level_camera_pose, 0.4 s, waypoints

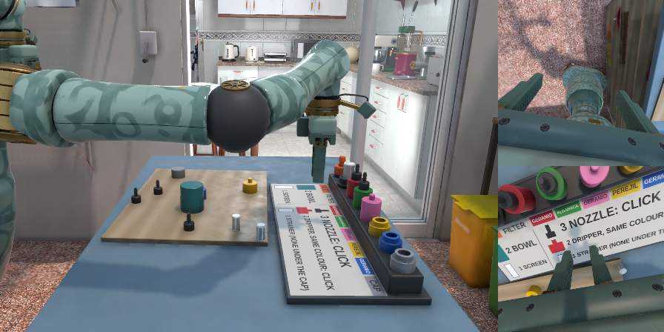R 140 263 806, 0 100 1, -7 1 -100, 26. L -566 154 1059, 0 100 0, 95 0 -32, 110. Base. Camera 384, 0 30 96, 100 -1 0
R535566451500600501493501400026 L358538515500600500595500468110 B500500500

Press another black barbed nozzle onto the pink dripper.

R502568467499600501493501400026
